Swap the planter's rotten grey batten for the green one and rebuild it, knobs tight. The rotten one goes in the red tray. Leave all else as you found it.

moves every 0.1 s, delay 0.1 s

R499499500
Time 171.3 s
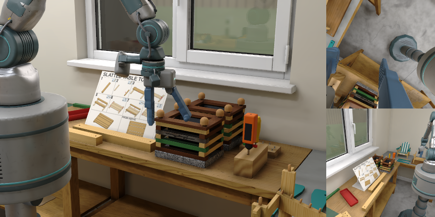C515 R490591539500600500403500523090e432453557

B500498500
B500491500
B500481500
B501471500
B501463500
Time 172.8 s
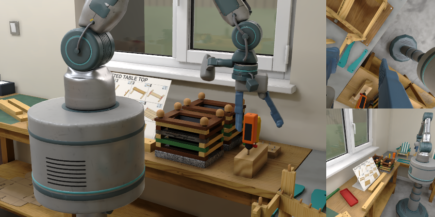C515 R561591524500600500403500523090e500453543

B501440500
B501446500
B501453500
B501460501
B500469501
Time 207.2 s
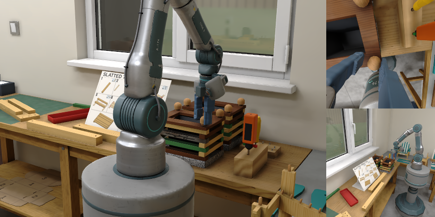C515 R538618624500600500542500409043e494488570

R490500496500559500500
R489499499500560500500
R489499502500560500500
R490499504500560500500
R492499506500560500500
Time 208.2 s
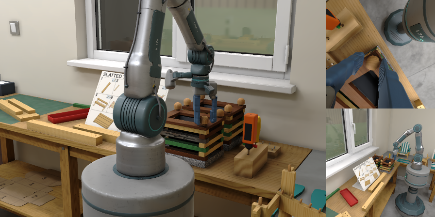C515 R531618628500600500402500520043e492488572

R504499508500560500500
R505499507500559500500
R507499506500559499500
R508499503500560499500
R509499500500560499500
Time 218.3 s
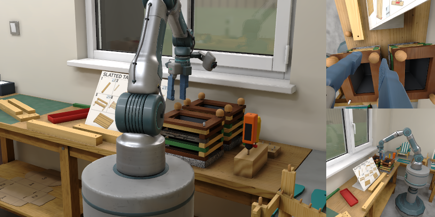C515 R518610685500600500583500556048e494501604

hold
R499512499500500500497
R498524498
R496526497
R496517497
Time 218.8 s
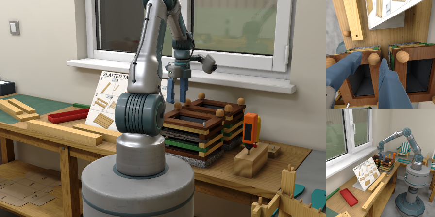C515 R517617685500600500583500556045e495503607

R497509496
hold
hold
hold
R498499498
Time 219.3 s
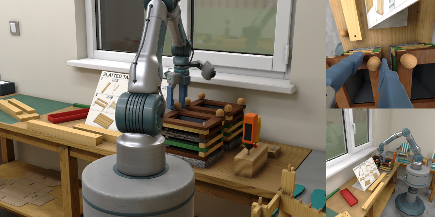C515 R516619685500600501583499556045e495503607

hold
hold
R498499498499500500473
hold
hold
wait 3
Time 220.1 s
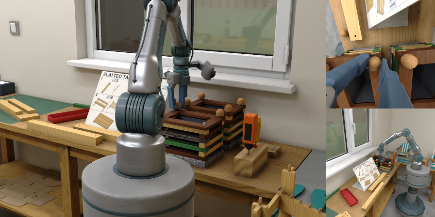C515 R516619684501600500583499556029e495503607

R498499500500492500500
R496498501500479500500
R495498502500463501500
R493498502500449501500
R491498502500441501500
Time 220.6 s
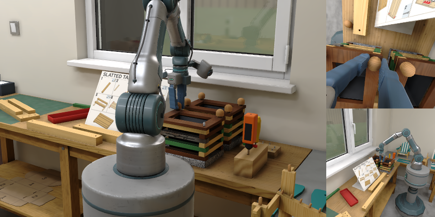C515 R515619686501600500549499587029e494503608

R491497500500438501500
R490497498500437501500
R491497497500437501500
R491497495500438501500
R493497494499438501500
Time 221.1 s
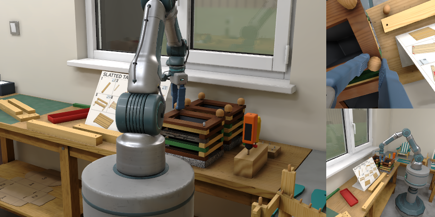C515 R511619686501600501445500584029e492503607

R494497492499438501500
R495497491499438501500
R497497491499438501500
R499497491499439501500
R501497491500439501500
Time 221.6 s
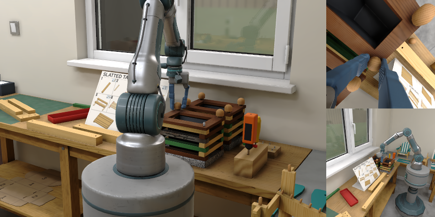C515 R509619682500600500401500490029e492501605

R502496492500438500500
R504496493499438500500
R505496494499438500500
R506496495500438500500
R507496497500438500500
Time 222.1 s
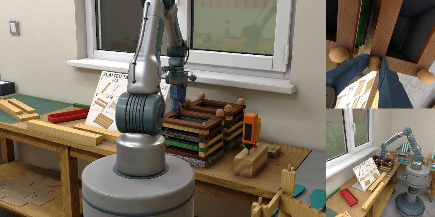C515 R512619679499600500463500407029e493500603

R507496499500438500500
R507496501500438499500
R506496502500438499500
R505496504501438500500
R503496504501451500500
